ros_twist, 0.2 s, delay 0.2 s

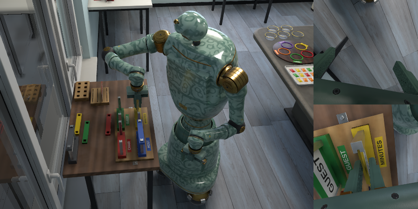R 362 -152 882, 0 0 -100, -80 60 0, 14. L 317 234 685, 0 0 -100, -18 98 0, 110. Base. Camera 1183 825 2029, -52 -53 -67, -72 69 2

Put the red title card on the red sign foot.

right_twist: {linear: {x: 0.004, y: -0.033, z: 0.111}, angular: {x: 0.00, y: 0.00, z: 0.00}}
right_gripper: {position: 0.014}
left_twist: {linear: {x: 0.000, y: 0.000, z: 0.000}, angular: {x: 0.00, y: 0.00, z: 0.00}}
left_gripper: {position: 0.110}
cmd_vel: {linear: {x: 0.000, y: 0.000}, angular: {z: 0.00}}
